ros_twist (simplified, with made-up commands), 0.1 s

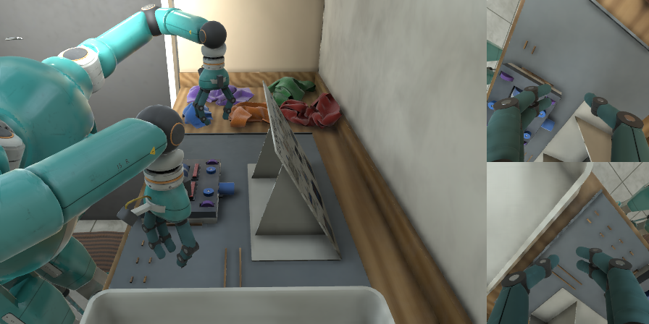R 379 -281 133, 0 0 -100, -73 69 0, 25, tips 0 -22 145, 12 20 146, -12 20 147. L 429 282 153, -1 -2 -100, 87 50 -2, 50, tips 0 34 146, 12 -33 147, -12 -33 147. Base. Camera 491 -807 606, 2 87 -49, 100 -2 0

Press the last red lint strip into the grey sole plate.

right_twist: {linear: {x: 0.000, y: 0.000, z: 0.000}, angular: {x: 0.00, y: 0.00, z: 0.00}}
right_gripper: {position: 0.025}
right_thumb: {thumb_x: 0.000, thumb_y: 0.000, thumb_z: 0.000}
right_index: {index_x: 0.000, index_y: 0.000, index_z: 0.000}
right_middle: {middle_x: 0.000, middle_y: 0.000, middle_z: 0.000}
left_twist: {linear: {x: 0.062, y: 0.187, z: -0.028}, angular: {x: 0.01, y: 0.03, z: 0.66}}
left_gripper: {position: 0.050}
left_thumb: {thumb_x: 0.000, thumb_y: 0.000, thumb_z: 0.000}
left_index: {index_x: 0.000, index_y: 0.000, index_z: 0.000}
left_middle: {middle_x: 0.000, middle_y: 0.000, middle_z: 0.000}
cmd_vel: {linear: {x: 0.000, y: 0.000}, angular: {z: 0.00}}
